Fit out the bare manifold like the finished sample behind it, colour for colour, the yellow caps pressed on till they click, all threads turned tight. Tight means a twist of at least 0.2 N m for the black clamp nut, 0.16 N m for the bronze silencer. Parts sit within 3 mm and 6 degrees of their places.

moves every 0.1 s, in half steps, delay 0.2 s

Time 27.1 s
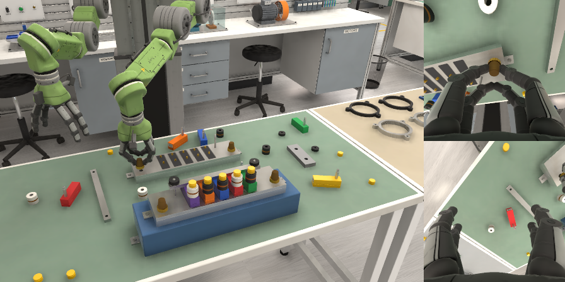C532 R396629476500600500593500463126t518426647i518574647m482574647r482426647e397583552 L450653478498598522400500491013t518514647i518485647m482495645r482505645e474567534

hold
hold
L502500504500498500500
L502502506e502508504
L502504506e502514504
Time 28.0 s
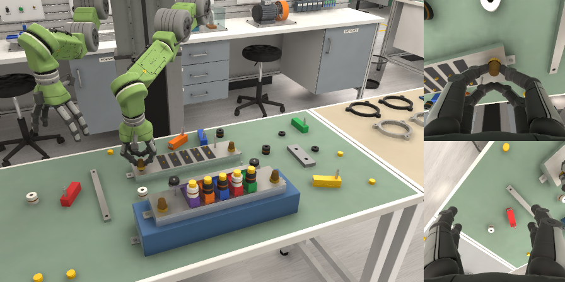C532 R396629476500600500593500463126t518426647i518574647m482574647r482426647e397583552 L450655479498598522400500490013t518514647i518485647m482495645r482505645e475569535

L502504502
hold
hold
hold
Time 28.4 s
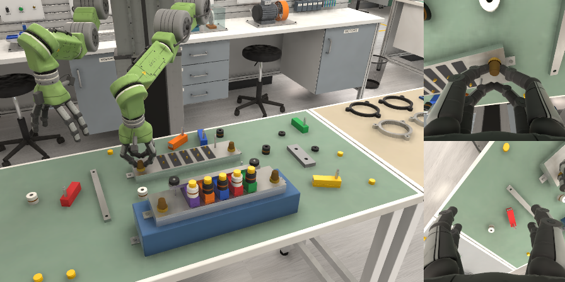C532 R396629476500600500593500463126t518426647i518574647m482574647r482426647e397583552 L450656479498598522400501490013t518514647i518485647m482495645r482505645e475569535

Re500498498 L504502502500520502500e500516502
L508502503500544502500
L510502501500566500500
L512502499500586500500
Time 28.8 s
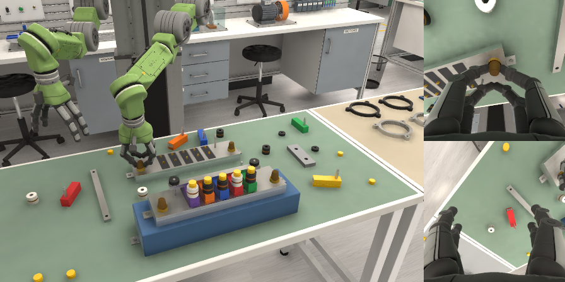C532 R396629476500600500593500463126t518426647i518574647m482574647r482426647e397583552 L451656479500598522400500500013t518514647i518485647m482495645r482505645e475571535

L512502499500600500500
L512502497500608500500
L512502493500610500500
L510502493500612500500
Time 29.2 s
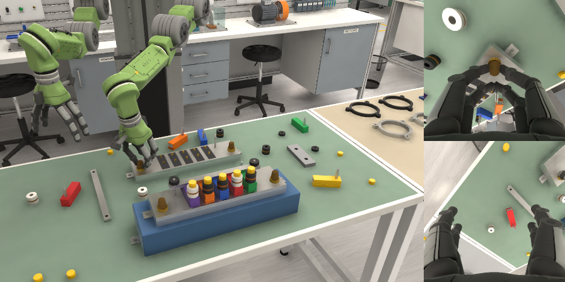C532 R396629476500600500593500463126t518426647i518574647m482574647r482426647e397583552 L453656478512598518415500553013t518514647i518485647m482495645r482505645e473574536

L505502492500612500500
L503502492502612500500
L499502492502612498500
L497502492500612498500
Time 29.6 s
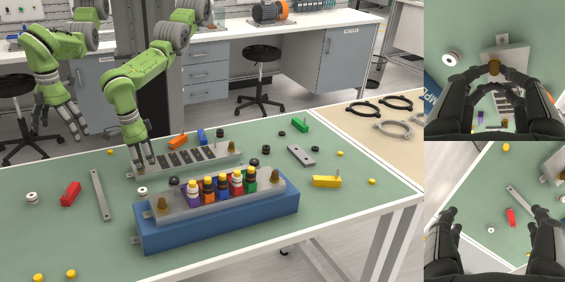C532 R396629476500600500593500463126t518426647i518574647m482574647r482426647e397583552 L455656475521598501492500600013t518514647i518485647m482495645r482505645e473580543

L496502494500612500500
L494502496500612500500
L492502499500612500500
L490502501500614498500
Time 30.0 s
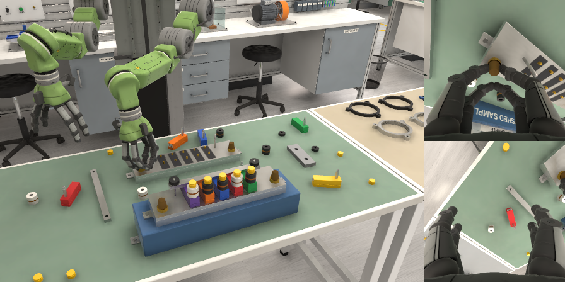C532 R396629476500600500593500463126t518426647i518574647m482574647r482426647e397583552 L454656471516598485568501573013t518514647i518485647m482495645r482505645e475587550

L490502503500614498500
L490502505502612498500
L491502509502612498500
L491502511500612500500
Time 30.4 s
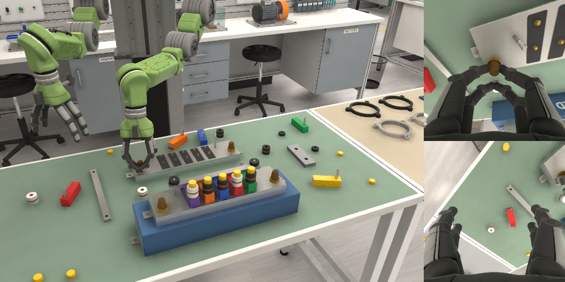C532 R396629476500600500593500463126t518426647i518574647m482574647r482426647e397583552 L451656470501597478600501509013t518514647i518485647m482495645r482505645e479592556

L493502513500612500500
L495502516500612498500
L497502516500612498500
L499502518500612498500
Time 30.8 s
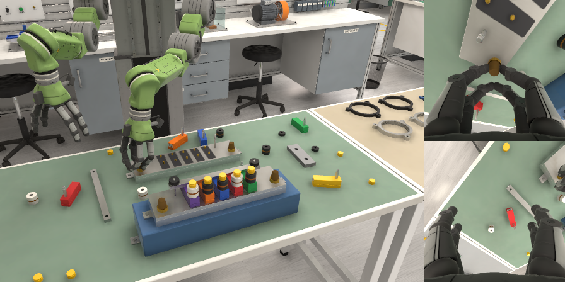C532 R396629476500600500593500463126t518426647i518574647m482574647r482426647e397583552 L447656471483597485567500425013t518514647i518485647m482495645r482505645e482593555

L503502518500612500500
L505502518500608500500
L507502516500592498500
L507502512500574498500
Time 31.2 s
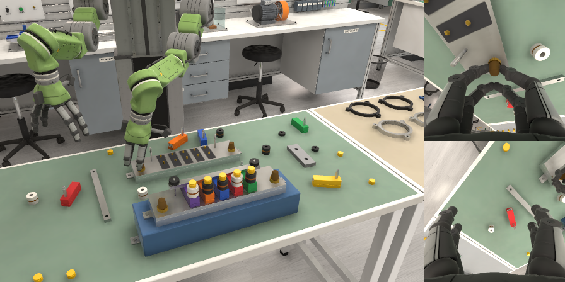C532 R396629476500600500593500463126t518426647i518574647m482574647r482426647e397583552 L446656475478597502490500401013t518514647i518485647m482495645r482505645e482591549

L509502509500558500500
L509502507500544500500
L506502506500526500500
hold
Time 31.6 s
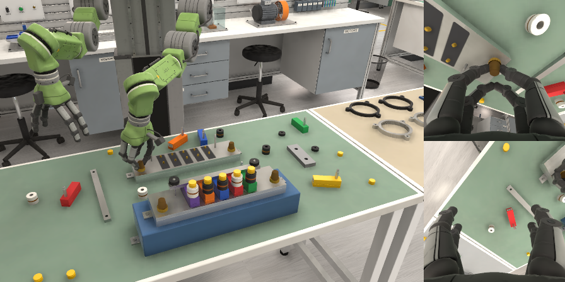C532 R396629476500600500593500463126t518426647i518574647m482574647r482426647e397583552 L447656477482598512442500418013t518514647i518485647m482495645r482505645e480588543

Lt500480490i500526488
hold
Lt500485494i500520492m500516492r500484492
Lt500495498i500507498m500506498r500494498
Lt500501500i500499500m500499500r500501500
Lt500501500
Lt500501500i500498500m500498500r500502500
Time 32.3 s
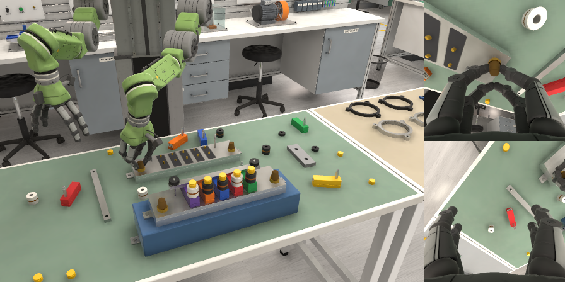C532 R396629476500600500593500463126t518426647i518574647m482574647r482426647e397583552 L447656477483598514436500423014t518515647i518485647m482495646r482505646e480588542

Lt500502500i500498500
Lt500505500i500495500m500493500r500507500
Lt500510499i500490499m500485500r500515500
Lt501511498i500492499
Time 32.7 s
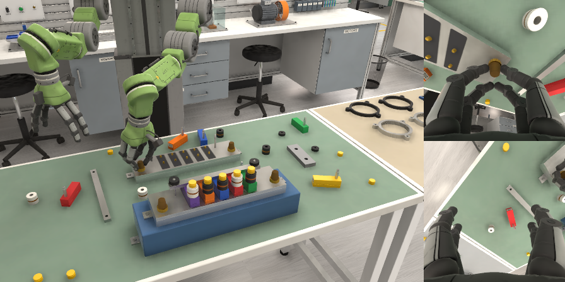C532 R396629476500600500593500463126t518426647i518574647m482574647r482426647e397583552 L448656477483598514436500423019t518517648i518483647m482492646r482508646e480588542

Lt500504499i500497500m500489501r500511501
Lt500498500
Li500501500
L500496502m500499500r500501500
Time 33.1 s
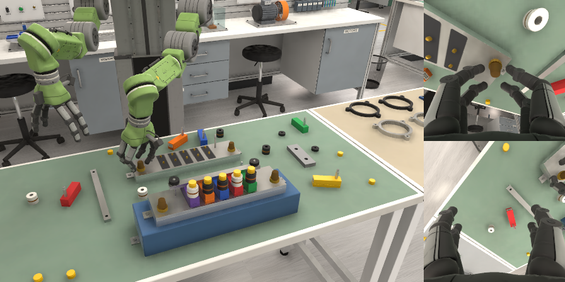C532 R396629476500600500593500463126t518426647i518574647m482574647r482426647e397583552 L448656477483598514436500423036t518527646i518475646m482480646r482520646e480588542

L502482502
L502462502
L502432504500496500500
L506414506500486500500
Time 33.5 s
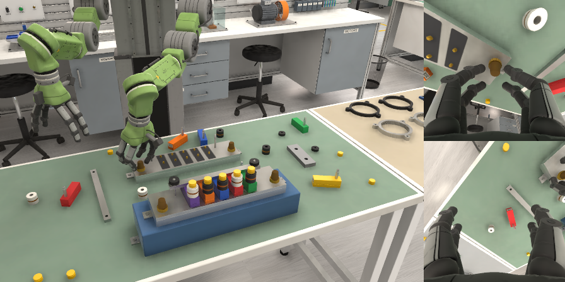C532 R396629476500600500593500463126t518426647i518574647m482574647r482426647e397583552 L448655477483598514437500423032t518524647i518476646m482476647r482524647e480588543

L516438505500456500500
L527476506502426500500
L535496507502414500500
L536498505500412500500
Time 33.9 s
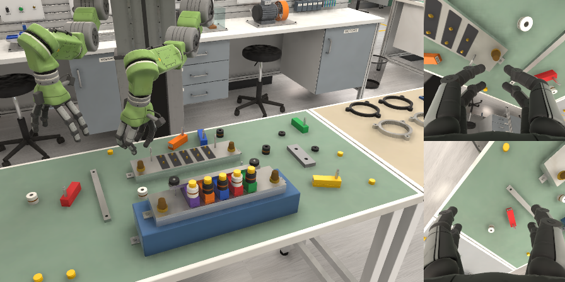C532 R396629476500600500593500463126t518426647i518574647m482574647r482426647e397583552 L449641477481598510449499414032t518524647i518476646m482476647r482524647e481585545

L536498505500412502500
L539498507500410502500
L539498507502410500500
L541498507502412500500
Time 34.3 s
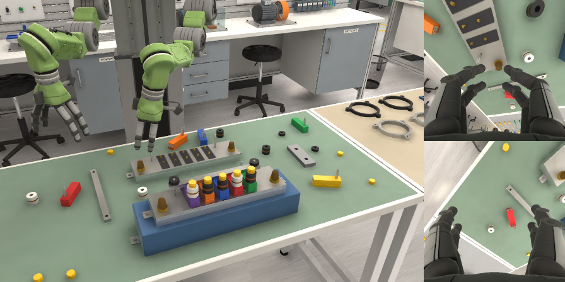C532 R396629476500600500593500463126t518426647i518574647m482574647r482426647e397583552 L456640478478598497513500401032t518524647i518476646m482476647r482524647e486588555

L543498509500412500500
L543498509500412500500
L545498511500412500500
L545498513500412500500
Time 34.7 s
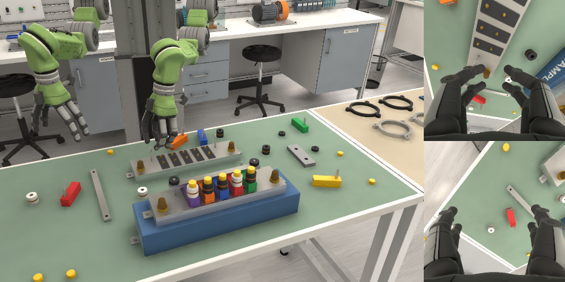C532 R396629476500600500593500463126t518426647i518574647m482574647r482426647e397583552 L465640479484598484572500431032t518524647i518476646m482476647r482524647e489590564

L545498515500412500500
L547498515500412500500
L547498517502410500500
L545498519502410500500
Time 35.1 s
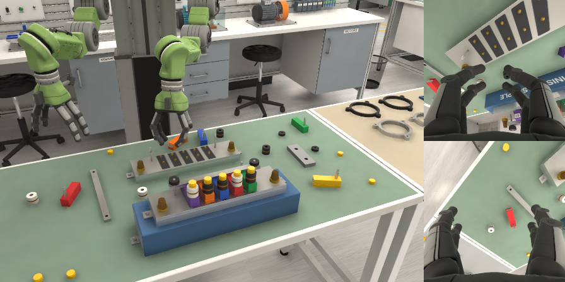C532 R396629476500600500593500463126t518426647i518574647m482574647r482426647e397583552 L476639481497597478600501491032t518524647i518476646m482476647r482524647e490589570

L544498521500412498500
L544498523500412498500
L544498525500410500500e502492494
L542498525500410500500
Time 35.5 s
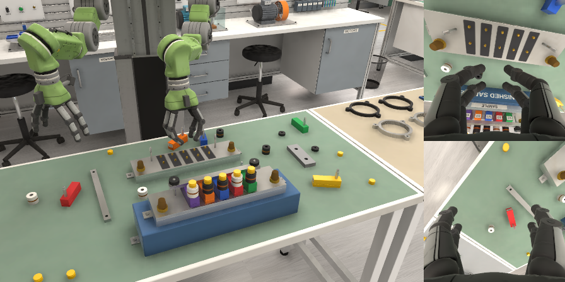C532 R396629476500600500593500463126t518426647i518574647m482574647r482426647e397583552 L486639484512598482584500555032t518524647i518476646m482476647r482524647e491587571

L540498525500410500500
L538498525500412500500
L536498525500412500500
L536498525500412500500
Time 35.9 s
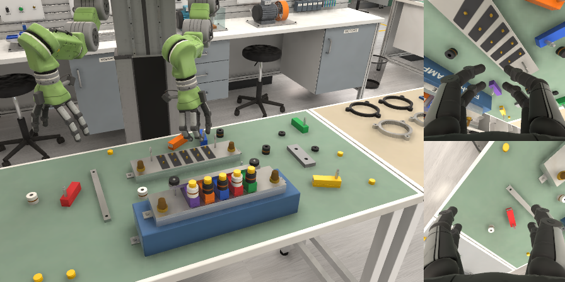C532 R396629476500600500593500463126t518426647i518574647m482574647r482426647e397583552 L496639490520598493531500595032t518524647i518476646m482476647r482524647e492584570

L534496526500412500500
L532496526500410500500
L530498526500410500500e513486487
L528498524500412500500e513494489
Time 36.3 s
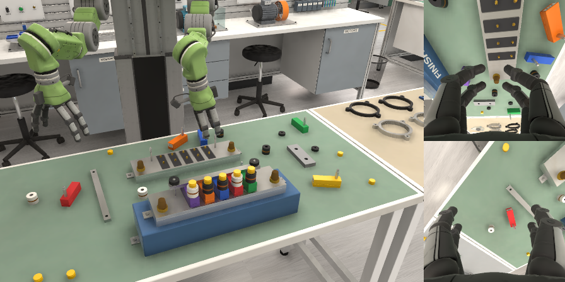C532 R396629476500600500593500463126t518426647i518574647m482574647r482426647e397583552 L503639495521598506473500596032t518524647i518476646m482476647r482524647e493579568

L528498524500412500500e515496491
L528498522500410500500e516496493
L526498520500410500500e516498495
L525498518500412500500e516500499
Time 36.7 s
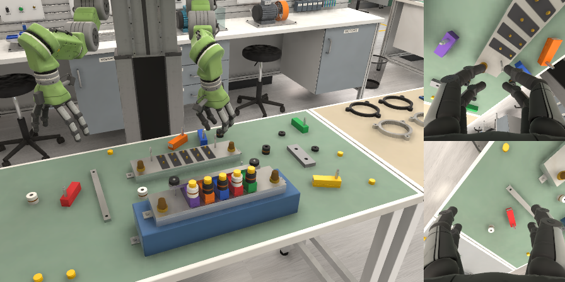C532 R396629476500600500593500463126t518426647i518574647m482574647r482426647e397583552 L509638500511598518414500552032t518524647i518476646m482476647r482524647e496577566

L525498516502412500500e516498501
L523498514502414500500e516492503
L523498512500422498500e513498507
L519502511500434498500e511504509
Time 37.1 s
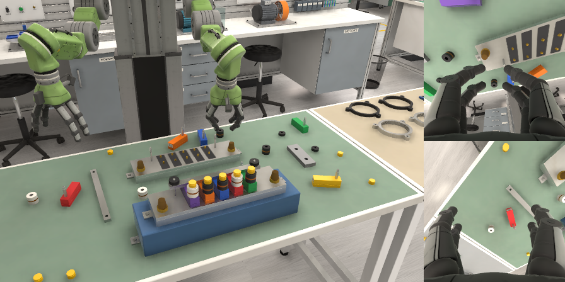C532 R396629476500600500593500463126t518426647i518574647m482574647r482426647e397583552 L515638504496598522401499487032t518524647i518476646m482476647r482524647e500576566

L510508505500460500500e506506504
L504514502500484500500e502506500
L500512502
L500506502
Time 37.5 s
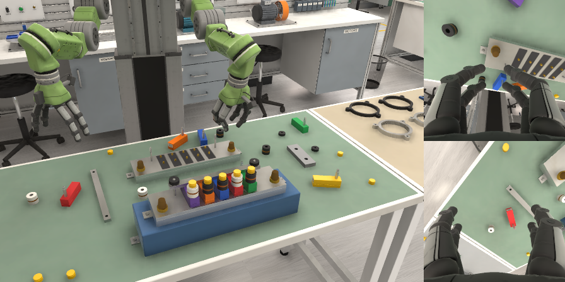C532 R396629476500600500593500463126t518426647i518574647m482574647r482426647e397582552 L518639506487598518418500443032t518524647i518476646m482476647r482524647e502576568

hold
hold
hold
hold
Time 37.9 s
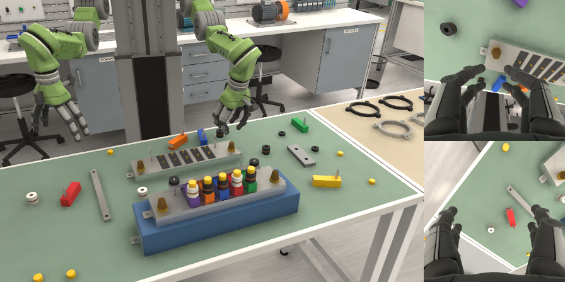C532 R396629476500600500593500463126t518426647i518574647m482574647r482426647e397583552 L519641506487597518419500441032t518524647i518476646m482476647r482524647e502577568

L498500502
hold
L498500500
hold
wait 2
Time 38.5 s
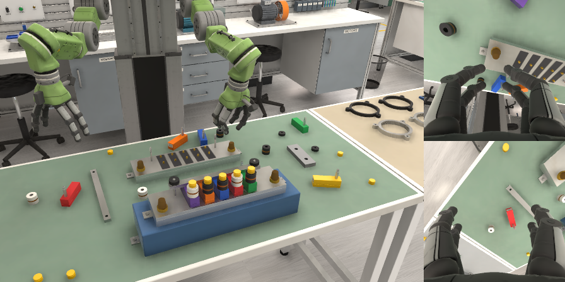C532 R396629476500600500593500463126t518426647i518574647m482574647r482426647e397583552 L518641506487598518419500442032t518524647i518476646m482476647r482524647e502577568

R512500501500488500500t500505500i500495500m500495500r500505500
R526502498498470500500t500511500i500489500m500489500r500511500
R544506497496446500500t500512500i500489500m500489500r500511500
R560508498494428500500t500510500i500489500m500489500r500511500
R570508497492418499500t500507500i500489500m500489500r500511500
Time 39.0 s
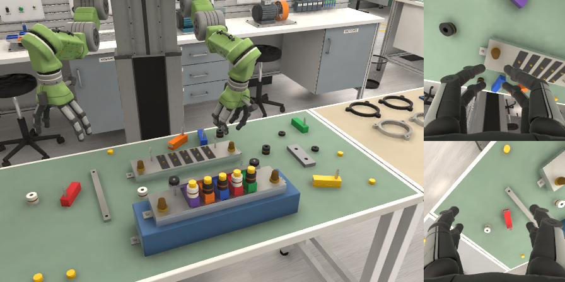C532 R398629476500600500595500470126t518429647i518571647m482571647r482429647e397583552 L518641506487598518419500442032t518524647i518476646m482476647r482524647e502577568

R572508499492414499500t500505500i500489500m500489500r500511500
R570508501492414497500t500505500i500489500m500489500r500511500
R568508501494414494500t500506500i500489500m500489500r500511500
R568510503496412494500t500507500i500489500m500489500r500511500
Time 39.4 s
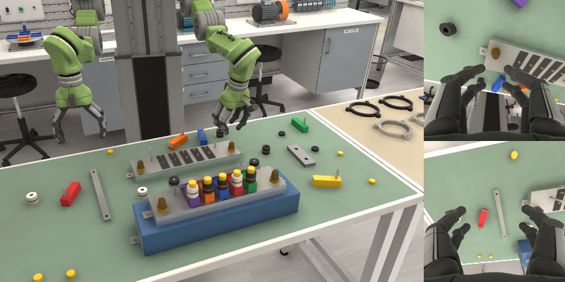C532 R411631475501600495597500524098t518442647i518556647m482556647r482444647e400587552 L518641505487598518419500442032t518524647i518476646m482476647r482524647e502577568

R567510505496412494500t500508500i500489500m500489500r500511500e513520487 Le500498498
R563508505495414492500t500509500i500489500m500489500r500511500
R563508505497414490500t500509500i500488500m500488500r500512500
R561508506497412490500t500509500i500488500m500488500r500512500
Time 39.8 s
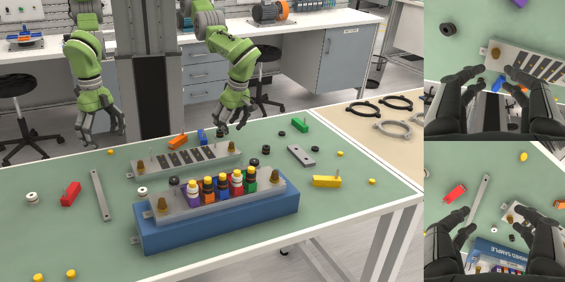C532 R427633475508600494562500579078t518449647i518544647m482544647r482456647e403591551 L518641506487598518419500442032t518524647i518476646m482476647r482524647e502577568

R557510508499412492500t500509500i500488500m500488500r500512500
R557508506499414492500t500512500i500494500m500494500r500506500
R554508504501416492500t500512499i500495499m500495499r500505499
R546508505502424494500t500505499
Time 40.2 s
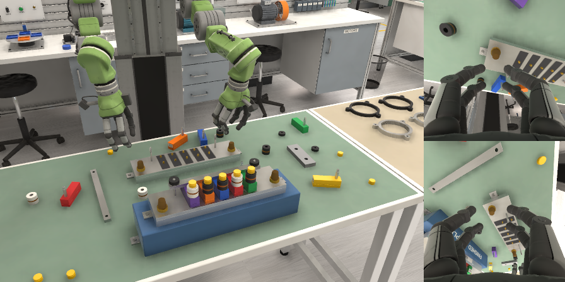C532 R441636476516599501500499600054t518460647i518530647m482530647r482470647e407592546 L518641505487598518419500442032t518524647i518476646m482476647r482524647e502577568

R538508503502438494500t500511497i500480494m500480494r500520494
R520512503502462496500t500502500i500499500m500499500r500501500
R506516504500484498500t500503501i500503501
R498512504
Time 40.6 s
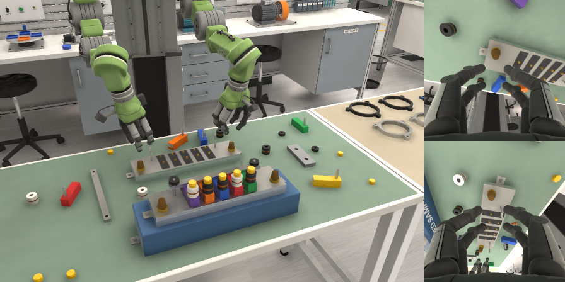C532 R453638477517598513439500579033t518473646i518521646m482521646r482479646e412591538 L518641505487598518419500442032t518524647i518476646m482476647r482524647e502577568

R498506502m500505501r500495501
Rt500501500
hold
hold
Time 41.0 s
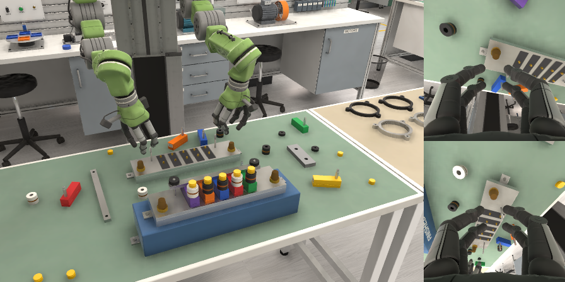C532 R454641477516598515434500575032t518475647i518523647m482523646r482477646e413592538 L518641506487598518419500442032t518524647i518476646m482476647r482524647e502577568

R498508500 L498508502
R498522500 L498520502
R498538500 L498538500
R498550500 L498550498
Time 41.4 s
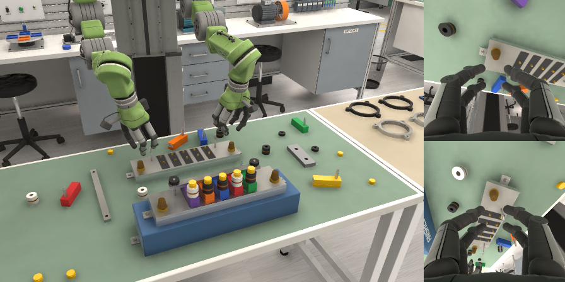C532 R454642477516598515434500575032t518476647i518524647m482524646r482476646e413592538 L518643506487597518419500442032t518524647i518476646m482476647r482524647e502577568

R498552502 L498548500
R500542502 L498540500
R498528502 L498528502
R498518502 L498518502
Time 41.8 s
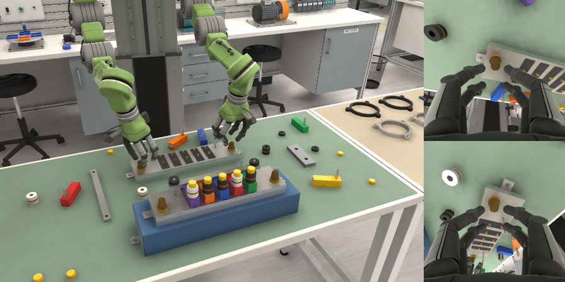C532 R454653477516597515434500575032t518476647i518524647m482524646r482476646e412596538 L518653505487597518419500442032t518524647i518476646m482476647r482524647e502582567

R498508502 L498508502498500498500
hold
hold
Rt500503500i500497500m500498500r500502500 Lt500497500i500502500m500503500r500497500
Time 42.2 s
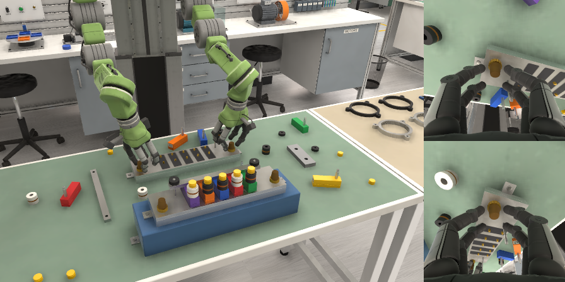C532 R454657477516598515434500575032t518476647i518524647m482524646r482476646e412597538 L518657505487598518419500442032t518524647i518476646m482476647r482524647e502584567

Rt500505500i500495500m500495500r500505500 Lt500495500i500505500m500505500r500495500
Rt500505500 Lt500495500m500505500r500495500
Rt500505500i500495500m500495500r500505500 Lt500495500i500505500m500505500r500495500
Rt500505500i500495500m500495500r500505500 Lt500495500i500505500m500505500r500495500
Rt500505500i500495500m500495500r500505500 Lt500495500i500505500m500505500r500495500
